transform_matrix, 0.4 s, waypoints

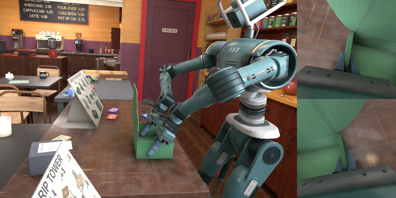R 472 -80 24, 54 0 -84, 0 -100 0, 9. L 463 143 34, 55 0 -83, 0 -100 0, 13. Base. Camera 601 985 462, -13 -96 -24, -99 12 6
right matrix: 0.842 0.001 0.539 0.472 0.002 -1.000 -0.002 -0.080 0.539 0.003 -0.842 0.024; gripper: 0.009
left matrix: 0.833 -0.002 0.554 0.463 0.000 -1.000 -0.003 0.143 0.554 0.003 -0.833 0.034; gripper: 0.013
base: 0.000 0.000 0.000

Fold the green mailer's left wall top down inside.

right matrix: 0.833 -0.002 0.553 0.471 0.012 -1.000 -0.022 -0.083 0.552 0.025 -0.833 0.014; gripper: 0.008
left matrix: 0.835 -0.001 0.550 0.465 -0.002 -1.000 0.000 0.144 0.550 -0.001 -0.835 0.037; gripper: 0.007
base: 0.000 0.000 -0.001
